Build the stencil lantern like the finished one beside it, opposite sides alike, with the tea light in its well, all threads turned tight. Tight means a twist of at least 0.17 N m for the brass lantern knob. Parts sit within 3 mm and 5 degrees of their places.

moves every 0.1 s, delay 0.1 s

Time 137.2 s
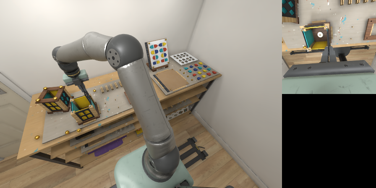C550 R414620358500600499590501544002e490537317

hold
R500506501
hold
hold
R500504500
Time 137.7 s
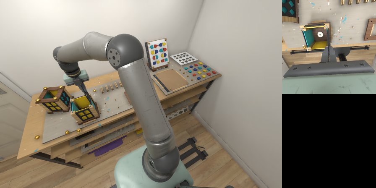C550 R414620358499600499590501544002e490537317

R500502500
R500502499
hold
R500503499
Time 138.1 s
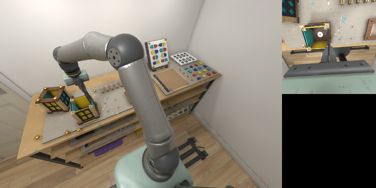C550 R414620357499600499590501544002e491537317

R500504499
R500505500
R499506501
hold
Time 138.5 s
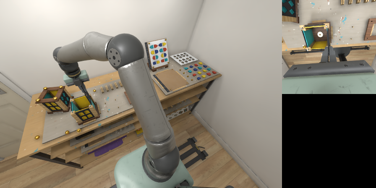C550 R414620357499600499590501544002e490537317

hold
R500503500
R500499499
R501499499
R501499498
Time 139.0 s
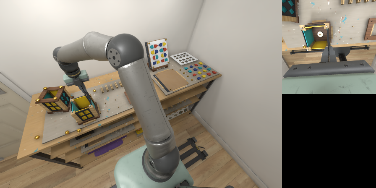C550 R414620357500600498590501544002e491537316

R500501499
R500502499
R500504500
R500505500
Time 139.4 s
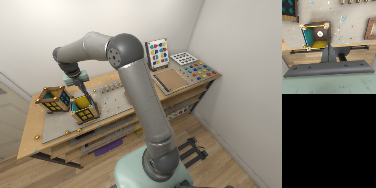C550 R414620357500600499590501545002e491537316

hold
hold
hold
R500503501499501500500
R500501501
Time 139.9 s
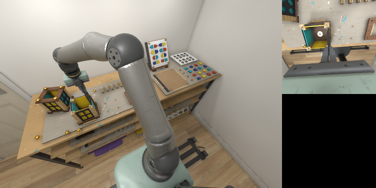C550 R414621357500600499590501544002e491537316

R501501501499502499500
R501501501500502499500e501501503
R500502500
R500503500
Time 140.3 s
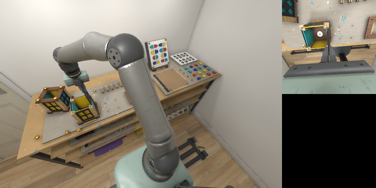C550 R414621357500600499590501543002e491537317

R499503500
hold
R500501501
R500501500
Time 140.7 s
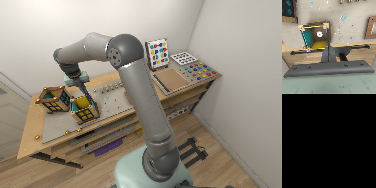C550 R414622357500600498591500542002e491537317

hold
hold
R499505502498499499500
R499511503497498498500
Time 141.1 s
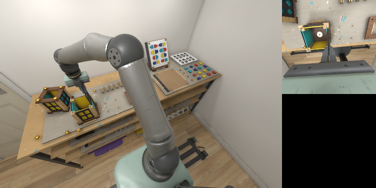C550 R414622357500600498591500543002e490538318

R499517503498499499500
R499521500
R500527500
R500532500
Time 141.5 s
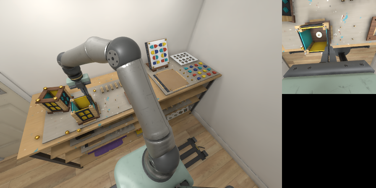C550 R414630358502600496590500544002e488541322

R500532500
R500528500
R500519500
R500510500
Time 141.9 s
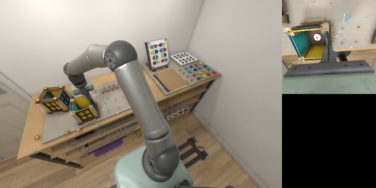C550 R414642358502600496590500544002e485544324

hold
R500501500
hold
hold
R500500500500500500512
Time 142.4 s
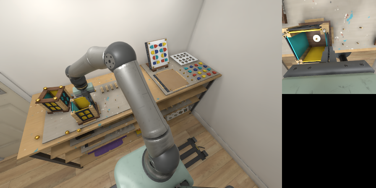C550 R414645358502600496590500544002e485545325

hold
hold
hold
hold
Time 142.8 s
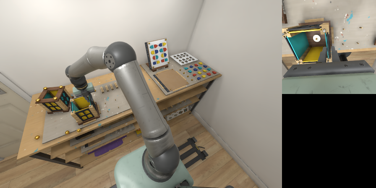C550 R414645358502600496590500544014e485545325

hold
R500494500
R502488501
R510486505
R521488511500500500536
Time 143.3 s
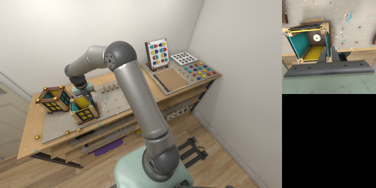C550 R415642358502600496590500544014e487543324

R535497518e523491502
R545507523501500500500e527493505
R550513526
R552516526501500500500
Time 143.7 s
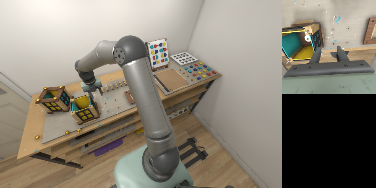C550 R431642367502600497590500544050e498540325

R552519526501500501500
R552521526501500501500
R551522526501500500500
R549524525501499500500
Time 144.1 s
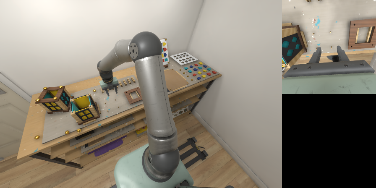C550 R451649377500600498590501544050e506539327

R544525523
R537524519501500500500
R525524512e511510514
R515522507e507511513
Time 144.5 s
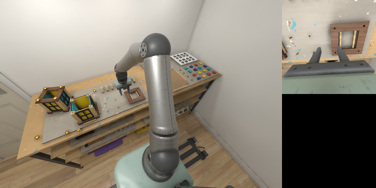C550 R470660387500600499590500544050e513543333

R506517504
R501511501
R500505500
R500502500
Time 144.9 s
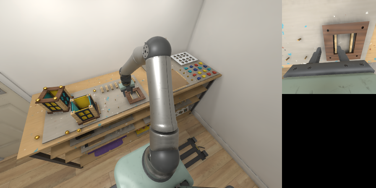C550 R474668389500600499590500544050e515547338

hold
hold
R500509499
R500517499
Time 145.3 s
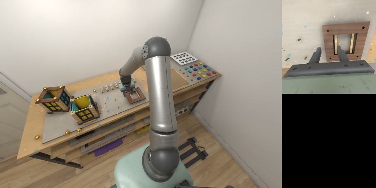C550 R474669389500600499590500544050e514547338

R499517500
R500511500501501500500
R500505500
R500502500
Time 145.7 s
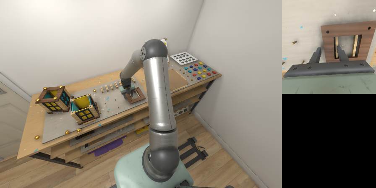C550 R474675389500600500590500544050e513550340

hold
R500500500500500500460
R500500500500500500460
R500500500500500500460
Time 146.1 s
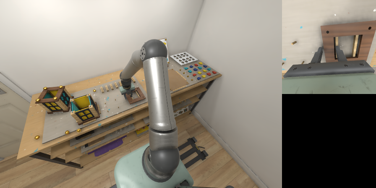C550 R474675389500600500590500543031e513550341

R500500500500500500490
R500500500500500500490
R500500500500500500490
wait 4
R500493500
R498485499
R492474495
